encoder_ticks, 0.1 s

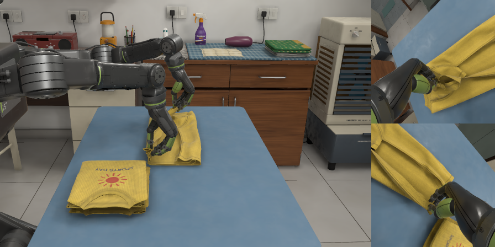R joints 110 26 -115 79 -76 72 -131, 536 -129 40, -46 1 -89, 89 0 -46, 0, tips 17 41 123, 22 56 125, 3 56 124, -12 51 121, -28 53 109. L joints 86 20 -65 55 66 -96 30, 613 168 64, -41 1 -91, -91 0 41, 0, tips 16 -46 122, 18 -59 126, 4 -53 124, -12 -50 122, -28 -51 109. Torso joints 243. Base. Camera 565 -1121 517, 6 93 -37, 100 -6 2
3300,2346,740,2946,1182,2865,557,0,17,41,123,22,56,125,3,56,124,-12,51,121,-28,53,109,3026,2280,1307,2675,2800,960,2386,0,16,-46,122,18,-59,126,4,-53,124,-12,-50,122,-28,-51,109,243,0,0,2048

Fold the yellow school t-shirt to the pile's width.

3286,2332,744,2907,1200,2883,530,0,19,68,109,20,41,119,4,48,121,-12,52,121,-27,53,109,3028,2253,1301,2613,2795,976,2356,0,19,-69,109,20,-38,118,4,-47,122,-12,-50,122,-28,-51,109,243,0,0,2048
